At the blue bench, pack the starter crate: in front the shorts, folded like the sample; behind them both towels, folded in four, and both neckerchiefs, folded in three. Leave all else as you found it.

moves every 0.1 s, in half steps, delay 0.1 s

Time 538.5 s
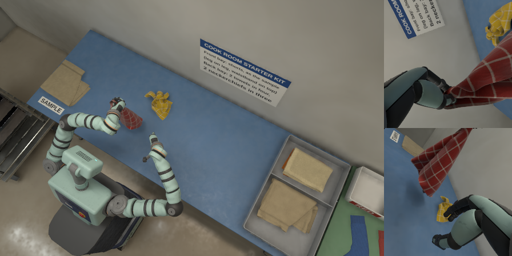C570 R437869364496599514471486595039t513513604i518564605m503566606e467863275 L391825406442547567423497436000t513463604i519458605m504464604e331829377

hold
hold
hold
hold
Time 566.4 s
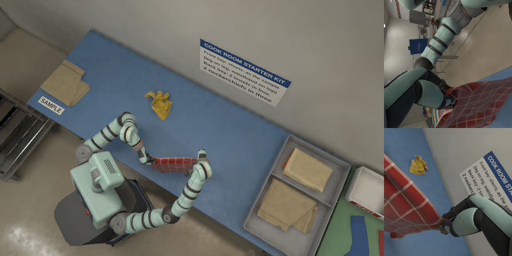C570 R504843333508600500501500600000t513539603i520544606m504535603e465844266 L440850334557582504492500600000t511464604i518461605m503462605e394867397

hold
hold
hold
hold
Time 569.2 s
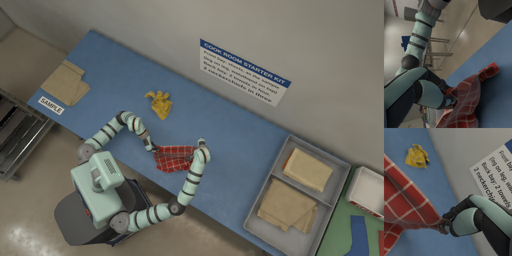C570 R504876360509600501500499600000t513539603i520544606m504535603e470860278 L440883360557582506491499600000t511464604i518461605m503462605e380899412

R498520524 L496518524
R499514518 L497512518
R499504508 L497504508
hold
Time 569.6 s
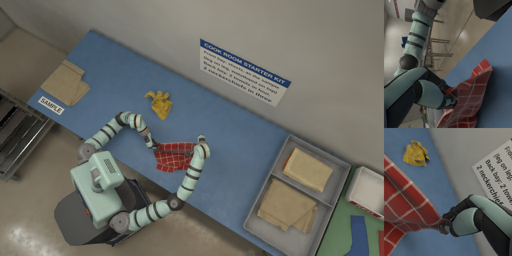C570 R504880365508600500501500600000t513539603i520544606m504535603e469862282 L440886365558582504492500600000t511464604i518461605m503462605e377903412

hold
hold
hold
hold
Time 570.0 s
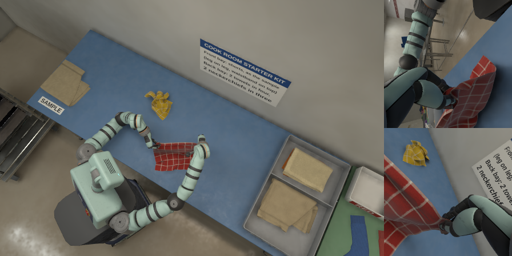C570 R504879365509600500501500600000t513539603i520544606m504535603e469862282 L440886365558582504492500600000t511464604i518461605m503462605e377903412

hold
hold
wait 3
Le485480516
Le464454535
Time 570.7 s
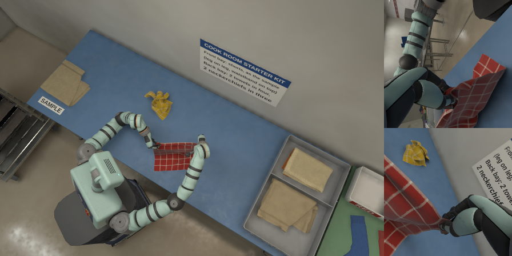C570 R504880365509600500501500600000t513539603i520544606m504535603e469862282 L440886365557582504492500600000t511464604i518461605m503462605e377903412

L496496497e456438538
Le454432533
Le456430525
Le461434518
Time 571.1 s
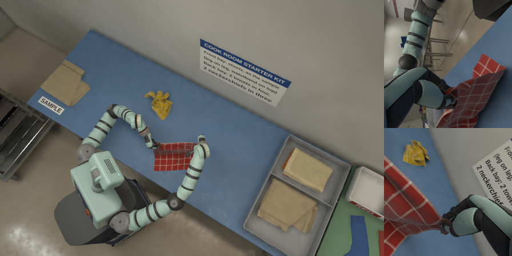C570 R504879365509600500501500600000t513539603i520544606m504535603e469862282 L440886364557582505492500600000t511464604i518461605m503462605e368891420

Le476456508
L498496500
hold
hold
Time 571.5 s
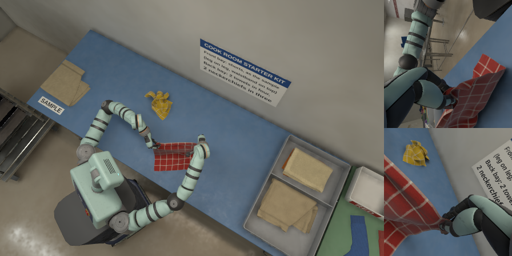C570 R504879365509600500501500600000t513539603i520544606m504535603e469861282 L440886365557582504492500600000t511464604i518461605m503462605e362881423

hold
R496504515 L496504512
R492512535502500500500 L494512527502498500500
R492522553504500499500 L492522541504496501500
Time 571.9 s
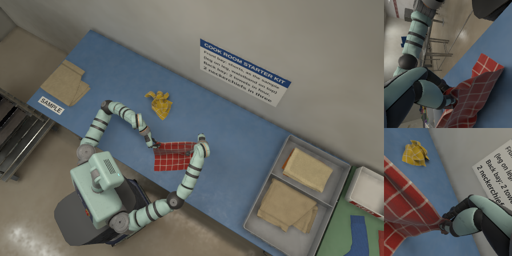C570 R504881368508600500501500600000t513539603i520544606m504535603e468862284 L440887367557582505492500600000t511464604i518461605m503462605e361882423

R490528561504500499500 L490526549
R491528557506500499500 L491528547504498501500
R490526549506500499500 L492528541504496501500
R492526537506500499500 L495526534504496501500
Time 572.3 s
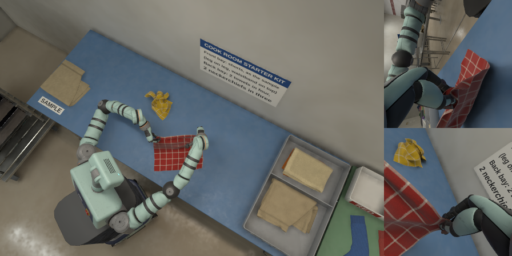C570 R502887381508600504501496600000t513539603i520544606m504535603e462864297 L438894377557582508490497599000t511463604i518461605m503462605e355885425

R493526529 L493524531506498501500
R493526521504500499500 L494524525506498501500
R491526517506500499500 L495524521504496501500
R495526509506500499500e511524496 L496522515504496501500
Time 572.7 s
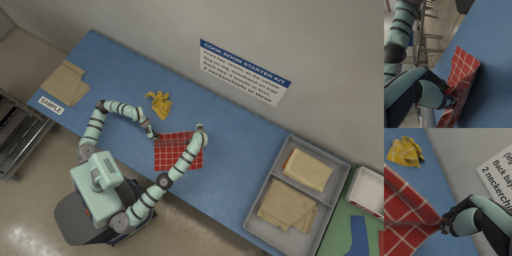C570 R501893389508599507500493600000t513539603i520544606m504535603e453866308 L437900384557582512488494599000t511463604i518461605m503462605e350889426

R495524503506500499500e525526480 L496522512504496501500
R496524497506500499500 L499522508506498501500
R495520495506500499500 L497520504506498501500
R495520493 L496520501504496501500
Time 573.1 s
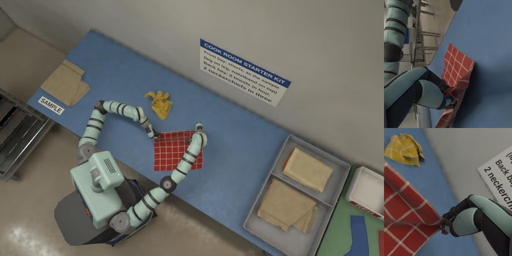C570 R501900392509599511499489599000t513539603i520544606m504535603e459872303 L437907388556581516486490599000t511463604i518461605m503462605e347891426

R498520490506500501500 L496518497504496501500
R500520476512500500500 L498518490508494501500
R500518460516500499500 L501516480512492502500
R500518451514498500500 L502514474512492502500
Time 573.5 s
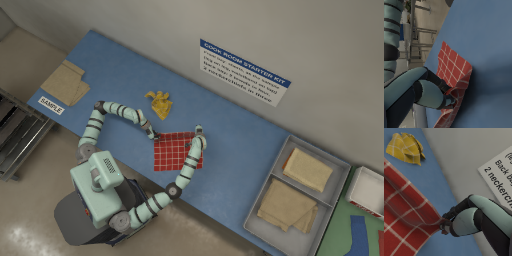C570 R501905389510598519499481598000t513538603i520544606m504534603e468877291 L437912387554581523481485597000t511463604i518460605m503462605e347892426

R499518453510498502500 L498514471510494500500
R499518457508500501500 L496512473506494499500
R499518457508500501500 L498510473506496501500
R500516464 L500508476504498501500
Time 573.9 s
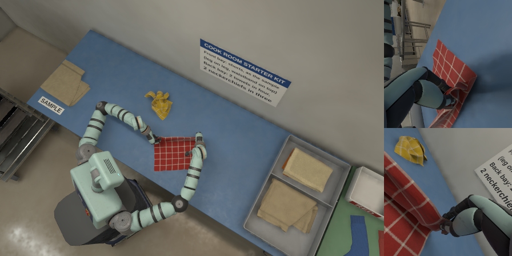C570 R501909381509596525499475597000t513538603i520544606m504534603e473880281 L437915382553579529478480595000t511463604i518460605m503462605e349893426

R500510472504500501500 L499504480502498500500
R499502484 L498502488502498500500
L497498493
hold
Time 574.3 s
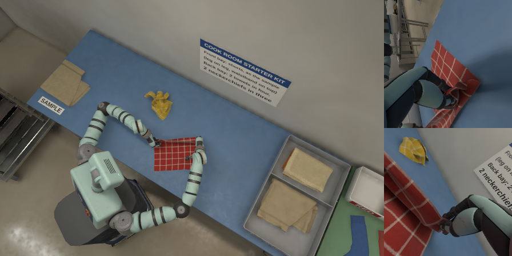C570 R501911377509596528499473596000t513538603i520544606m504534603e475883274 L437916379553579532477478595000t511463604i518460605m503462605e352893426

R499498496
hold
R499496496
R498494500 L497494504498500500500
R497492504498500500500 L496490512496502499500
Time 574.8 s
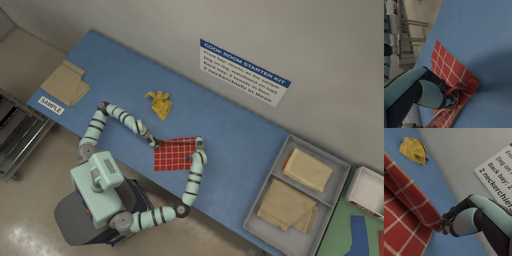C570 R501911377509596527499473596000t513538603i520544606m504534603e475883274 L437916379553579531477478595000t511463604i518460605m503462605e352893425

R496490510496500499500 L497488520496504499500
R496488515496500499500 L496488524494504499500
R495486517496500499500 L496488526492504499500
R496486515496500499500 L496486528492504499500
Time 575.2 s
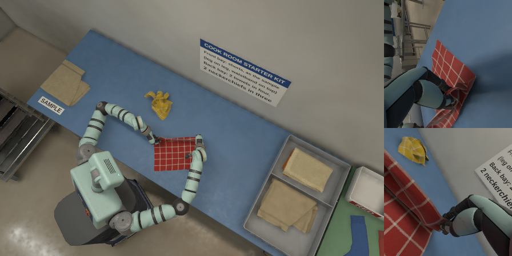C570 R500910381509596525498475597000t513538603i520544606m504534603e473881280 L437915384554580526480482596000t511463604i518460605m503462605e347893426

R496486515496500499500 L496486528492504499500
R496486515496502499500 L496488526494506499500
R496488510496502499500 L497488522496504499500i495523486
R497490506 L498490516496502499500
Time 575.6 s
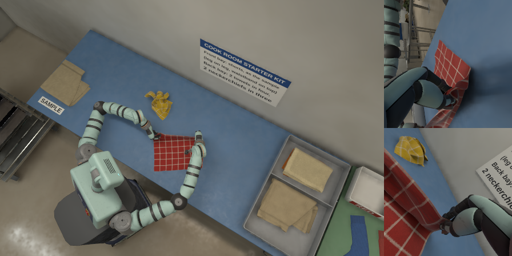C570 R500908384509597522499478598000t513538603i520544606m504534603e471880284 L436913390555581520483487598000t511463604i518460605m503462605e345894427

R498494500498500500500
L498494500
R499496496
hold
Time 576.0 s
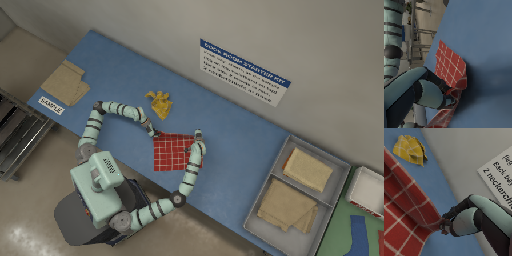C570 R499907386509597521499480598000t513538603i520544606m504534603e470879287 L436912392556581518484489598000t511463604i519461605m503462605e344894427

hold
R498500498 L498504498
R498502498 L496512497502498500500
R498506498 L496516497504496501500
R499510496502500500500 L497514495506496501500
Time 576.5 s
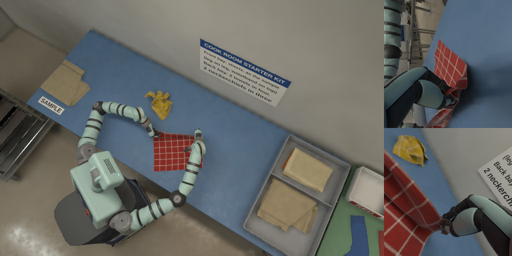C570 R499908386509597521499480598000t513538603i520544606m504534603e470879287 L436914392556581519484488598000t511463604i519461605m503462605e343895427

R500512486504500501500 L498510488508496501500
R500512476506500499500e513510472 L499506480508494501500
R501512468508500499500 L500502472508492501500
R500512464508500501500 L501498468510494500500
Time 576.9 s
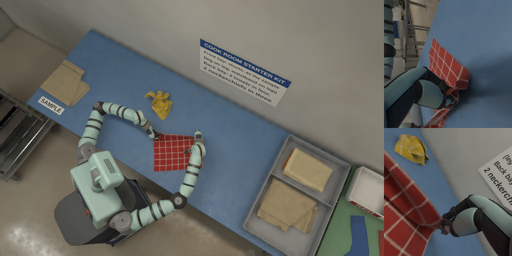C570 R499911385509597523498477597000t513538603i520544606m504534603e472881284 L436918391554580525480483597000t511463604i519461605m503462605e344895427

R500514464508500501500 L499500467508494501500
R501516468508500499500 L499502469506494501500
R501516470508498499500 L498502471506496501500
R500516472508498499500 L498502471506496501500
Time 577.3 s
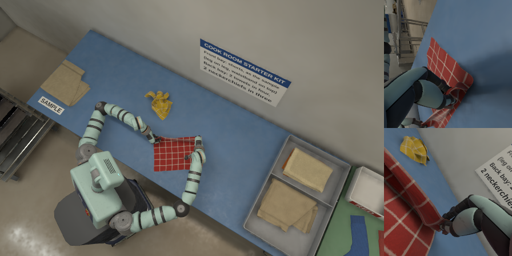C570 R499915379509595529498471596000t513538603i520544606m504534603e475884274 L436919385552579532476477594000t511463604i519460605m503462605e348894426

R500516474508500501500 L499504469504496501500
R500516474508500501500 L498504471504496499500
R499514478508500499500 L497502477504498499500
R499510484 L497500481
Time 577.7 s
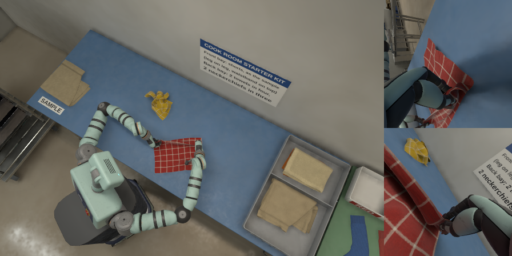C570 R500919374509593535498465594000t513538603i520544606m504534603e476888267 L436920379551577537473474593000t511463604i519460605m503462605e352894425

R498504490502498500500
hold
L498496498500498500500
hold
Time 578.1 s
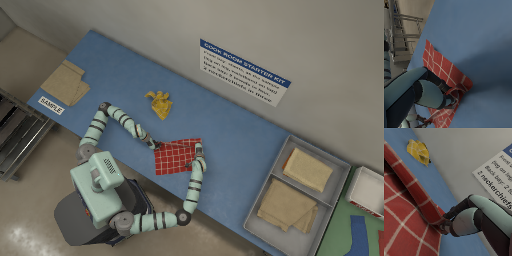C570 R500920372508592537497463593000t513538604i520544606m504534603e476890264 L436921377552577538473473592000t511463604i519460605m503462605e353894425

hold
hold
Rt504530481i495473485 L496496497502500500500t507468481i495523486
Rt503520488i496482491m500500498 L497496495t505478488i497514492m501504496
R501498494t501499498i498500498m499511502 L499494496t502500498i499494500m500491500
